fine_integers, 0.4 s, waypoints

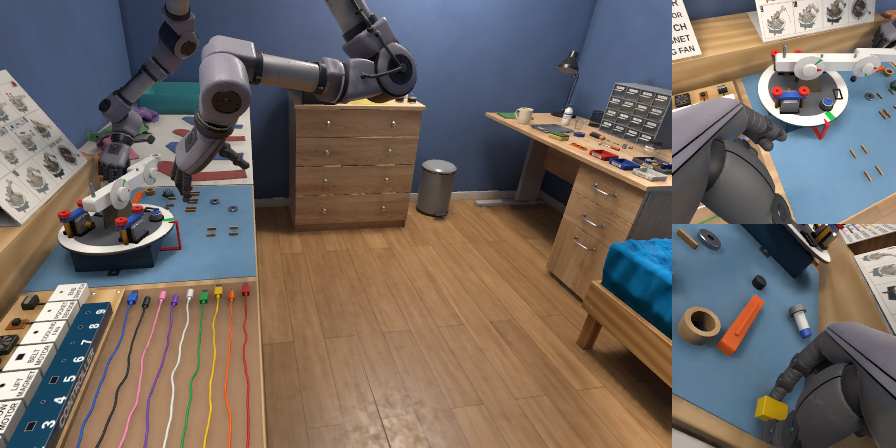R 208 -452 17, 16 -5 -99, 60 80 6, 8, tips 15 27 125, 21 58 125, 5 43 74, -11 40 65, -27 37 59. L 179 210 268, -53 -26 -81, -77 55 32, 96, tips 15 12 123, 26 -105 124, 5 -106 125, -16 -106 122, -40 -102 103. Base. Camera 514 935 568, -60 -65 -46, -75 65 5
20772,-45242,1705,9445,28179,136,810,1491,2745,12515,2137,5769,12547,500,4342,7367,-1133,4019,6506,-2703,3749,5864,17931,20983,26809,12492,-21777,-474,9600,1504,1199,12308,2592,-10543,12443,500,-10620,12530,-1612,-10634,12168,-3973,-10203,10318,0,0,0

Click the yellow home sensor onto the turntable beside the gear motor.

20996,-44971,1455,9429,28131,282,0,1693,4625,12031,2038,4483,12053,500,4345,6828,-1135,4008,6088,-2707,3747,5433,17986,21071,26852,12498,-21783,-480,9600,1500,1194,12310,2592,-10540,12445,500,-10616,12531,-1612,-10633,12168,-3972,-10201,10319,15,5,0
